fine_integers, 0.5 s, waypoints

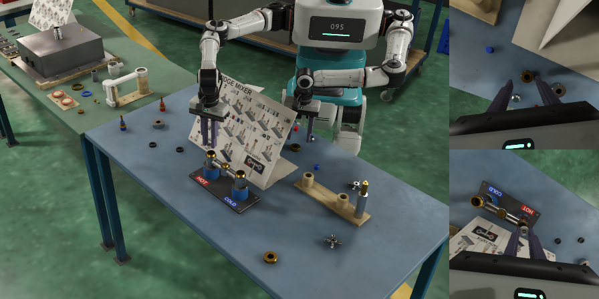R 586 -412 153, 0 0 -100, -31 -95 0, 22. L 376 -103 62, -1 1 -100, -13 -99 -1, 63. Base. Camera 1930 -146 1168, -79 -13 -61, -16 99 0
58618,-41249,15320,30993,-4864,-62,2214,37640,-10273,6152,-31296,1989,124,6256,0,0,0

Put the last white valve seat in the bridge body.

59206,-40718,14046,31015,-4835,17,1198,37393,-11260,5391,-31387,2068,-45,6555,0,-1,-2
